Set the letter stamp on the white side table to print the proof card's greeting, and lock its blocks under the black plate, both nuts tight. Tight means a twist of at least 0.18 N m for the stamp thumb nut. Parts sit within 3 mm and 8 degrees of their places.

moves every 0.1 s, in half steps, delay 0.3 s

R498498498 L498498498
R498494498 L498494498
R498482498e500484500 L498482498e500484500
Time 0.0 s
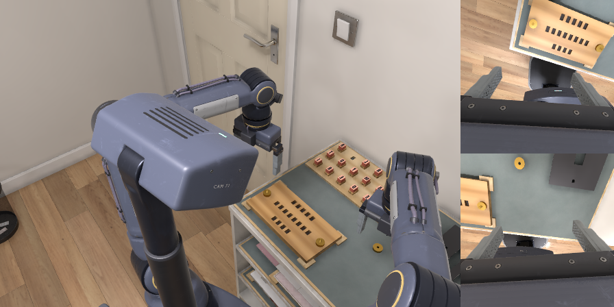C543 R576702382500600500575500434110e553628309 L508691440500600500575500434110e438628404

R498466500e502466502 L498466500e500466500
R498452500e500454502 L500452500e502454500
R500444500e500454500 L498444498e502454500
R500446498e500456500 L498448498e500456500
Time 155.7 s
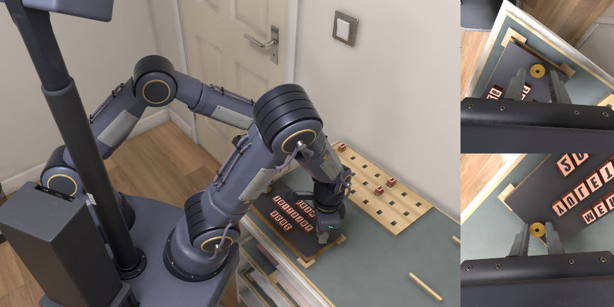C543 R548732410500600500498500600024e517607380 L515731455500600500544500590036e450628445

R498504498 L498508500
R498510498 L498518500
R498512498 L498520500
R498510500 L498514500
R496508499 L498510500e505508507
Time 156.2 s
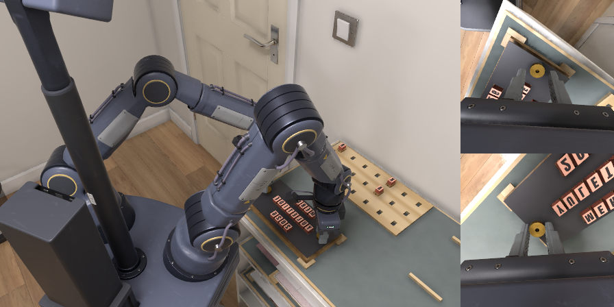C543 R548732410500600500498500600024e517608380 L515731455500600500544500590036e451628445

R498508500 L498506498
L498502498
hold
hold
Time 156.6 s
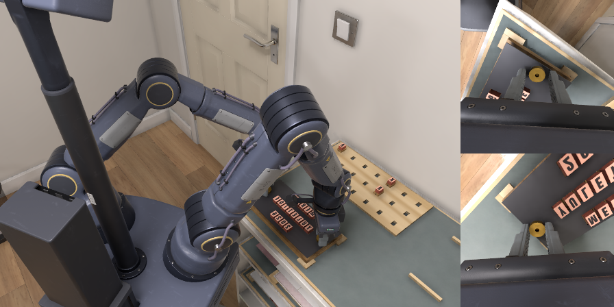C543 R548735410500600500498500600024e520609381 L515735455500600500544500590036e452630445

hold
L498498500500500500464
hold
hold
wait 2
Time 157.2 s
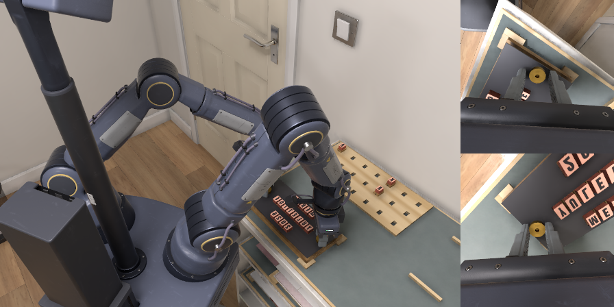C543 R548735410500600500498500600024e520609381 L515735455500600500544500590036e452630446

hold
R498500498500526500500 L498500500500526500500
R498502498500574500500 L498500500500572500500
R498502500500612500500 L498500500500610500500
R498502500500624500500 L498500500500624498500
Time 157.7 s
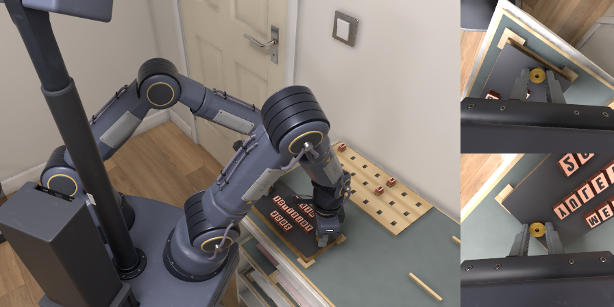C543 R548735410500600500498500600024e520609381 L515735455500600500544500590024e452630446

R498502500500624500500 L498500500500624498500
R498502500500628500500 L498500500500624500500e492514547
R498502500500628500500 L498500500500626500500
R498502500500628500500 L498500500500626500500
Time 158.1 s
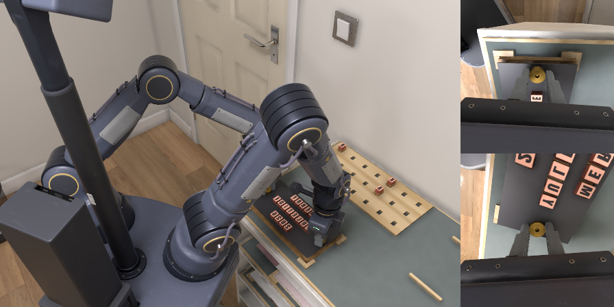C543 R548735410500600500560500580024e520609383 L515735455500600500590500544025e451631452

R498502500500630500500 L498500500500628500500
R498502500500630500500 L500500500500628500500
R498502500500628500500 L500500500500626500500
R500502500500628500500 L500500500500626498500
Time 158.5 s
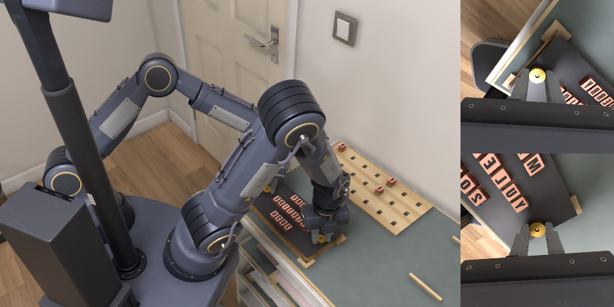C543 R548735410500600500600500504024e519608385 L515735455500600500591500458024e449634461

R500502500500628500500 L498502498500628500500e494524540
R500502500500628500500 L496502499500626500500
R500502500500628498500e500500510 L496502499500624500500
R500502498500630498500 L496502499500626500500
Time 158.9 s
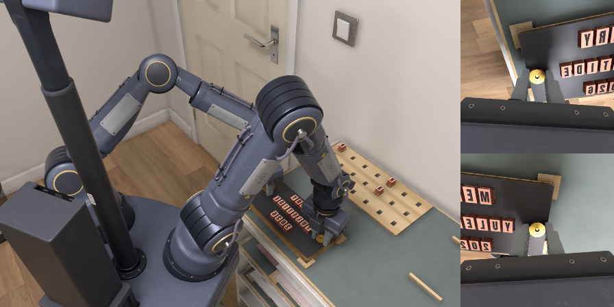C543 R548735410500600500565500424024e518608387 L515735455500600500524500403023e448638468

R500502498500628498500 L498502500502626500500
R498502498500628500500 L498502500502628500500
R498502500500626500500 L498502500500626500500
R498502500500628500500 L498502500500626500500e496532528
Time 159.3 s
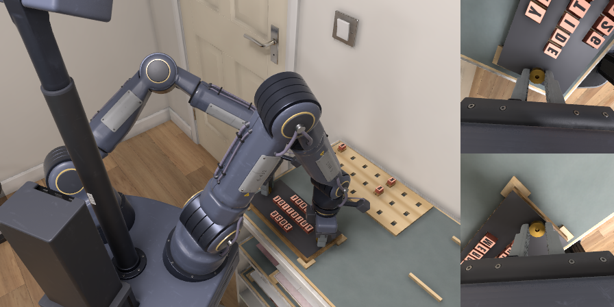C543 R548735410500600500481500402024e518607389 L515735455500600500439500421023e447643475

R498502500500628500500 L498502500500626500500
R498502500500628500500 L498502500500626500500
R498502500500628498500 L498502500500628500500
R498500500500628498500 L498500500500626500500
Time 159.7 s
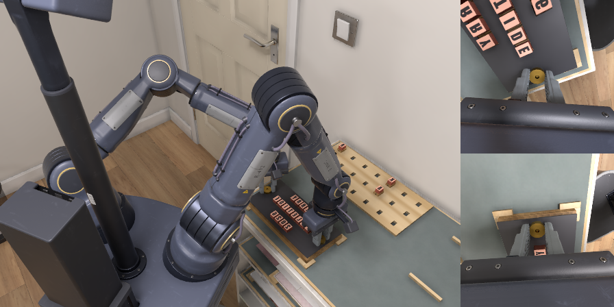C543 R548736410500600500412500453023e517607393 L515736455500600500400500499023e446648480

R500500500500602500515 L498500500500600500514
R500500500500554500511 L498500500500552498511
hold
hold
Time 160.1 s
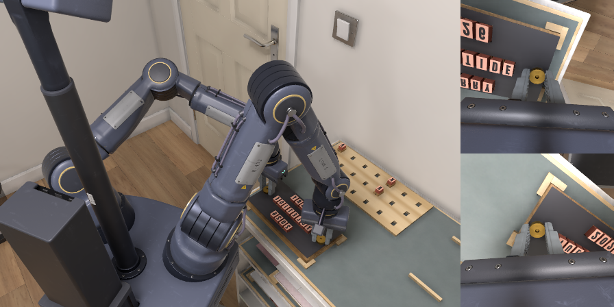C543 R548736410500600500408500540023e515607398 L515736455500600500436500577023e446653483

L498500500500500500500
hold
R496498499500474498500 L498498498500474500500e502504500
R496498499500426498500 L498498498500426500500
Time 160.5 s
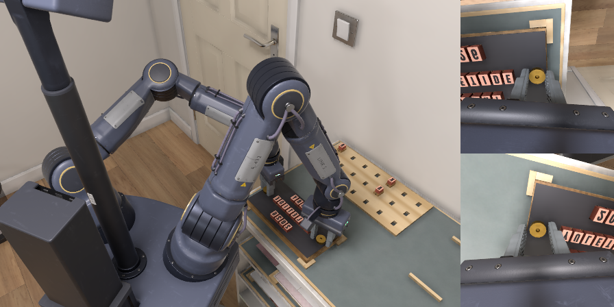C543 R548736410500600500420500560034e515607400 L515736455500600500456500590033e446653484

R498498500500390500500 L498498500500388500500
R498498500500376500500 L498498500500374500500
R498498500500376500500 L498498500500376500500
R498498500500374500500 L496498497500376500500e501480484
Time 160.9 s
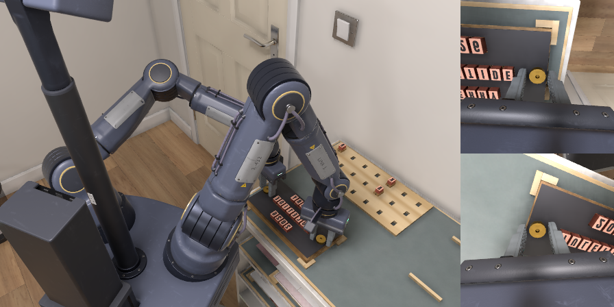C543 R548736410500600500409500541034e515607398 L515736455500600500437500578034e446653484

R498498498500374500500 L498498500500374498500
R498498500500374500500 L496498499500372500500
R496498499500374500500 L498498500500372500500
R498498500500376500500 L498498498500376500500
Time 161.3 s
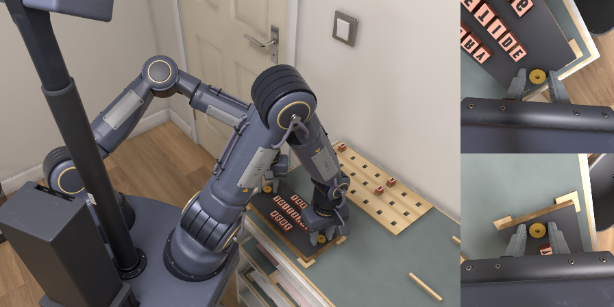C543 R548736410500600500411500455034e517607393 L515736455500600500400500501034e446648480

R496498497500374500500 L498500500498374500500
R498498500500374500500 L498498500498376500500e503480476
R498498500500374500500 L496498499500376500500
R498498500500372500500 L498498498500372500500
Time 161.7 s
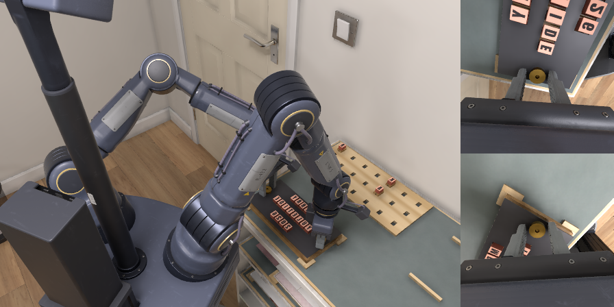C543 R548736410500600500480500402034e518607389 L515736455500600500438500421034e447642474

R498498500500374500500 L498498498500372500500
R498498500500376498500 L498498500500374500500e505484468
R498498500500376498500 L496498499500376500500
R496498499500374500500 L496498499500376500500
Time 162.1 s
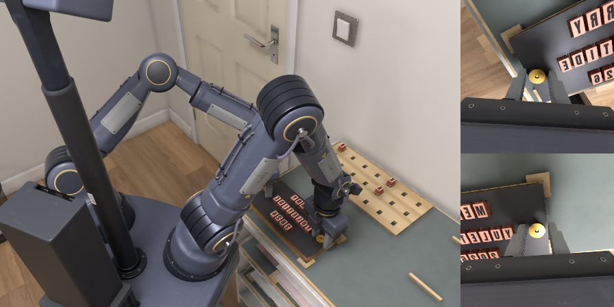C543 R548736410500600500564500423034e519608387 L515736455500600500522500403034e448638468

R496498499500374500500 L498498500500374500500
R498500498500374500500 L498500500500374500500
R498500500500376498500 L498498500500376498500e507488465
R498498500500372498500 L498498500500374498500
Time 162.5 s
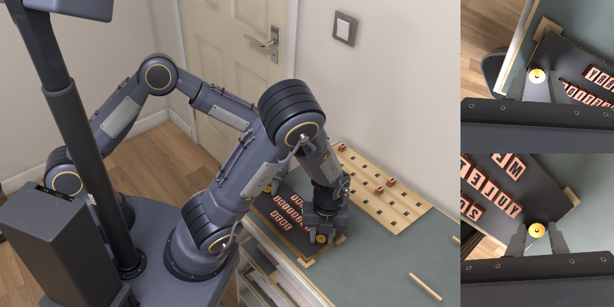C543 R548736410500600500600500502034e519608384 L515736455500600500590500457034e449634461

R498498500500374498500 L498498500500374500500
R498498498500376500500 L496500497500376500500
R498498500500400500466 L498498498500400500466
R498498500500446500500 L498498500500448500500
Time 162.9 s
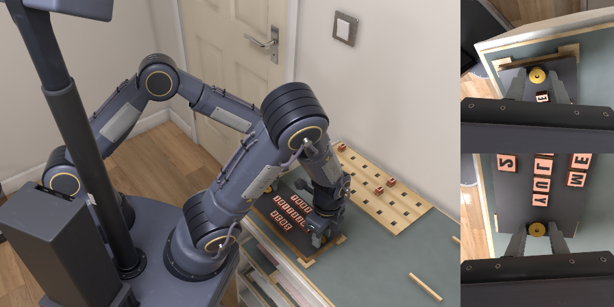C543 R548736410500600500561500579034e520609383 L515736455500600500590500543034e451631453

L498498502500484500500
hold
hold
hold
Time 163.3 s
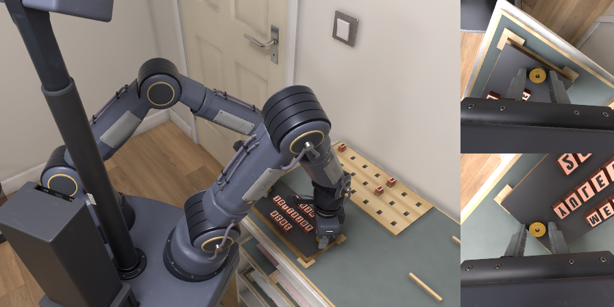C543 R548736410500600500499500600034e520609381 L515736455500600500544500590034e452631446

hold
hold
hold
hold
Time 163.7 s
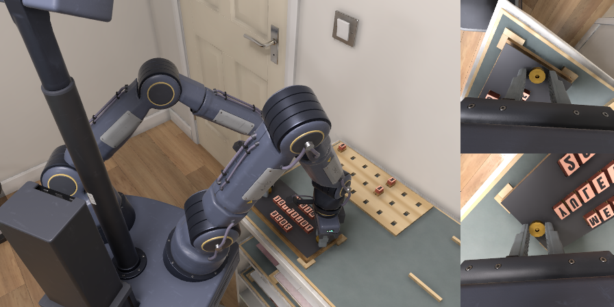C543 R548736410500600500498500600024e520609381 L515736455500600500543500590034e452631446

R496498499500526500500 L496498499500526500500
R496498499500574500500 L496500499500574500500
R496498499500612500500 L496500499500612500500
R496498499500624500500 L498500500500624500500
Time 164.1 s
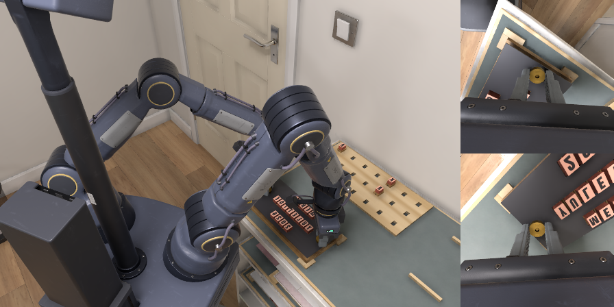C543 R548736410500600500498500600023e521609382 L515736455500600500544500590023e452631446

R496498499500624500500 L498500500500624500500e492512549
R498498500500626500500 L498500500500626500500
R498498500500628500500 L498500500500626500500
R498498500500626500500 L498500500500624500500
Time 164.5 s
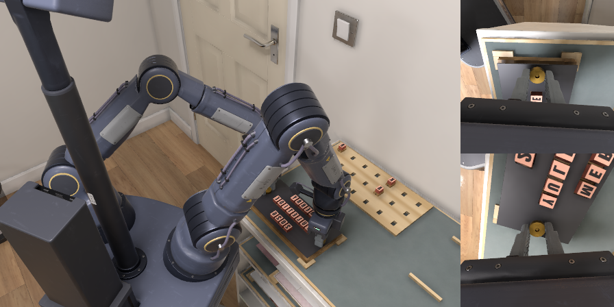C543 R548736410500600500561500580023e520609383 L515736455500600500590500544023e451631452

R498498500500624500500 L498500500500624500500
R498498500500624500500 L498500500500624500500
R500498500500626500500 L498500500500626500500e493524542
R500498500500626500500 L498500500500626500500
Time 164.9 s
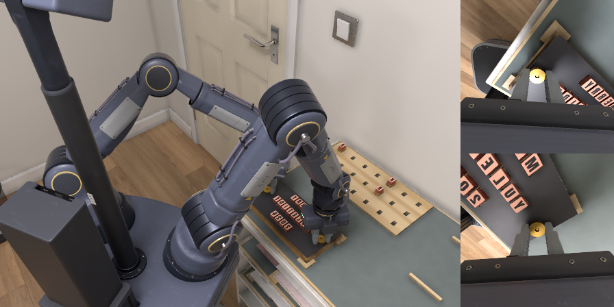C543 R548736410500600500600500502023e519608385 L515736455500600500590500457023e449634461

R500498500500626500500 L498500500500626500500
R500498500500624500500e501500506 L498500500500624500500
R500498500500626500500 L498500500500626500500
R500498498500626498500 L498500498500626500500
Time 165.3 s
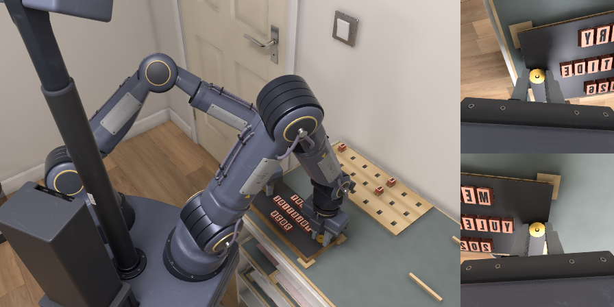C543 R548736410500600500564500423023e518608387 L515736455500600500523500403023e448638469

R500498498500626498500 L498500498500624500500
R500498498500626500500 L498500498500626500500e496528528
R498498498500626500500 L498500498500626498500
R498500498500626498500 L498500498500626498500
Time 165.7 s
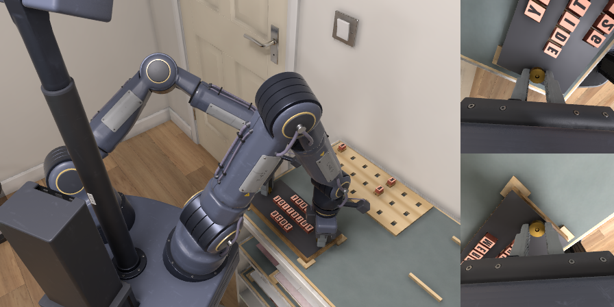C543 R547736410500600500481500402023e518608389 L515736455500600500438500421023e447643475

R498500498500624500500 L498500498500624500500
R499500496500626500500 L496500497500626500500e497530522
R499500496500626500500 L496500497500626498500
R497500495498626500500 L496500499500626500500
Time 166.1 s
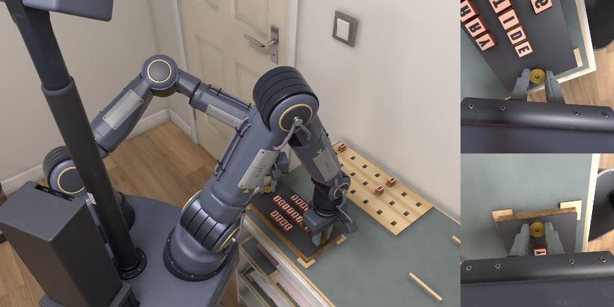C543 R548736410500600500411500454023e517607393 L515736455500600500400500499023e446648480

R496498497498598500500 L496500499500598500500
R496498497498550500500 L496500499500550500500
hold
hold
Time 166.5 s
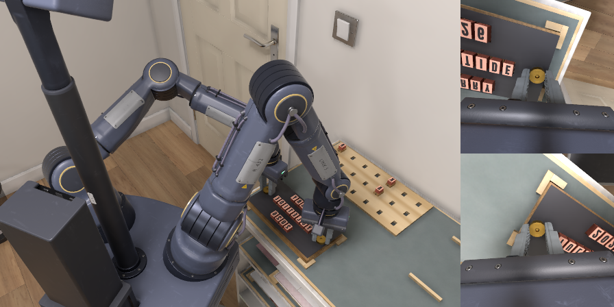C543 R548736410500600501409500541023e515607398 L515736455500600500437500578023e446653484

hold
R496498497500500500514 L496500499500500500515
R496498497500500500511 L496500499500500500511
hold
hold
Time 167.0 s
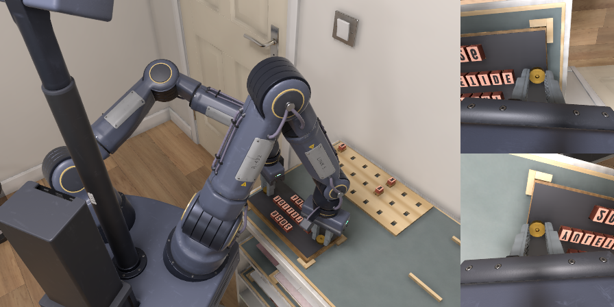C543 R548736410500600500420500560023e515607400 L515736455500600500456500590023e446654484

hold
hold
R498500500500472500500 L500498498500472500500
R498500498500426500500 L500498498500426500500e502492492
